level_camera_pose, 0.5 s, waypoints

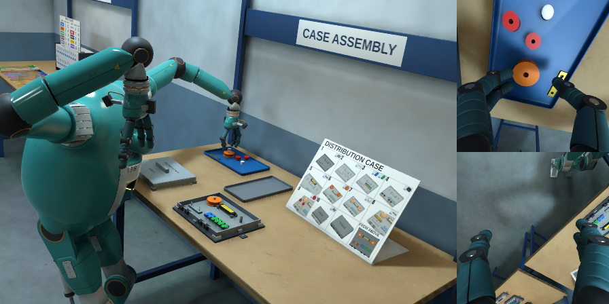R -186 398 1033, 1 100 0, 19 0 98, 126, tips 0 -75 146, 12 74 147, -12 74 147. L 73 717 2048, -1 100 0, -61 -1 -79, 60, tips 0 39 145, 12 -38 146, -12 -38 147. Base. Camera 780, 3 34 94, 100 -9 0
R453600508501600500519500598126t500500500i500500500m500500500 L518679762499600500439499421060t500500500i500500500m500500500 B500500500

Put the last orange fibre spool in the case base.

R453600508500600500519500598126 L519680765499600500440500420060 B501500500
